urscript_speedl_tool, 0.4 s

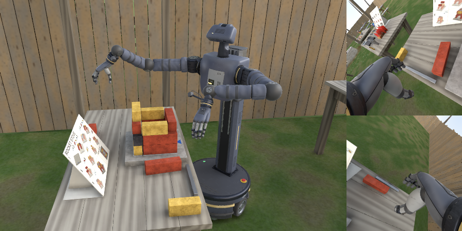R -454 582 1743, 0 100 0, -99 0 -13, 72, tips 15 3 124, 21 90 125, 4 90 125, -12 91 122, -28 92 108. L 132 708 1295, -1 100 0, 44 0 90, 73, tips 15 -3 125, 21 -91 126, 4 -90 126, -13 -91 121, -28 -92 108. Base. Camera 951, 0 43 90, 100 0 0

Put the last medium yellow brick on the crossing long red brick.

speedl(in_tool([0.005, -0.002, -0.001, 0.00, 0.01, -0.02]), a=5) # right
rq_move(63) # right
set_thumb([0.000, 0.000, 0.000]) # right
set_index([0.000, 0.000, 0.000]) # right
set_middle([0.000, 0.000, 0.000]) # right
set_ring([0.000, 0.000, 0.000]) # right
set_little([0.000, 0.000, 0.000]) # right
speedl(in_tool([-0.003, 0.002, 0.000, 0.00, 0.00, 0.00]), a=5) # left
rq_move(62) # left
set_thumb([0.000, 0.000, 0.000]) # left
set_index([0.000, 0.000, 0.000]) # left
set_middle([0.000, 0.000, 0.000]) # left
set_ring([0.000, 0.000, 0.000]) # left
set_little([0.000, 0.000, 0.000]) # left
set_base([0.095, 0.002, 0.074])
